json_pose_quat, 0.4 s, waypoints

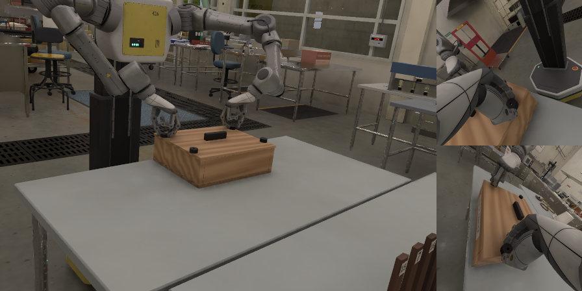R 543 -165 123, 1 3 -100, 59 81 3, 19, tips 16 33 134, 26 69 135, 6 69 135, -11 43 69. L 561 162 125, -2 -2 -100, 58 81 -3, 23, tips 15 -31 134, 26 -70 135, 7 -70 135, -11 -43 71. Base. Camera 1680 -981 529, -69 66 -30, 67 74 10
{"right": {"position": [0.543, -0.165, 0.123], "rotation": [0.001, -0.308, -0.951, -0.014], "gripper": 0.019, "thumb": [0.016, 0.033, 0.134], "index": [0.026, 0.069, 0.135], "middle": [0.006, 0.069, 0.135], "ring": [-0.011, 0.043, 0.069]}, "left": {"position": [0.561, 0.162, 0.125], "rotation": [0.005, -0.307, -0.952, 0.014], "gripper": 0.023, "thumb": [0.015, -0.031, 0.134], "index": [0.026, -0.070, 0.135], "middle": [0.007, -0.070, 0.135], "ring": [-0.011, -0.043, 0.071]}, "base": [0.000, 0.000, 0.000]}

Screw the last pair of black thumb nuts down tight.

{"right": {"position": [0.543, -0.165, 0.124], "rotation": [0.001, -0.312, -0.950, -0.014], "gripper": 0.003, "thumb": [0.020, 0.070, 0.116], "index": [0.023, 0.049, 0.128], "middle": [0.006, 0.050, 0.127], "ring": [-0.011, 0.043, 0.065]}, "left": {"position": [0.561, 0.162, 0.124], "gripper": 0.004, "thumb": [0.018, -0.060, 0.124], "index": [0.024, -0.056, 0.131], "middle": [0.007, -0.056, 0.129], "ring": [-0.011, -0.043, 0.066]}}
